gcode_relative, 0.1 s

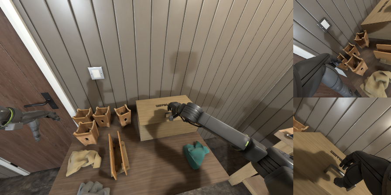R 587 -121 211, 30 7 -95, 93 22 31, 31, tips 13 17 105, 17 62 105, 4 61 105, -10 62 102, -23 64 92. L 377 426 299, 0 0 -100, -100 0 0, 81, tips 13 10 103, 18 -89 104, 3 -90 105, -11 -90 102, -24 -88 86. Base. Head 3 35. Camera 141 6 641, 81 4 -58, 5 -100 0

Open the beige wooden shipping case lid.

T1 G91 G1 X0.0 Y0.0 Z0.0 A0.0 B0.0 C0.0 S32.0
